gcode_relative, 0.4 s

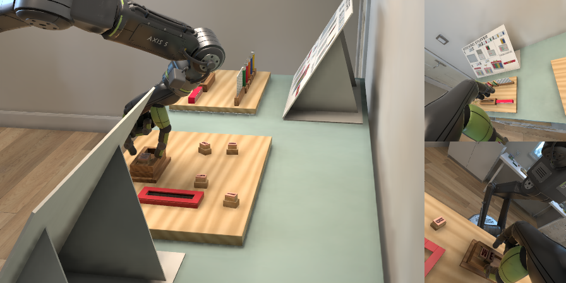R 333 -419 68, -2 2 -100, -82 57 3, 22, tips 15 21 124, 15 71 125, 7 46 65, -10 42 57, -22 41 52. L 425 -37 312, 0 0 -100, -100 0 0, 96, tips 15 12 123, 21 -106 124, 4 -106 125, -13 -107 122, -28 -104 102. Base. Camera 1 -1629 530, 34 88 -34, 93 -36 0

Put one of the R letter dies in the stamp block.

T1 G91 G1 X60.7 Y26.3 Z22.2 A5.5 B-4.0 C-17.4 S23.4
T1 M100 (thumb) -0.1 4.3 0.0
T1 M100 (middle) -0.6 -1.2 4.9
T1 M100 (ring) 0.7 -2.4 3.9
T1 M100 (little) -0.1 -1.5 5.0
T2 G91 G1 X-0.3 Y0.3 Z0.1
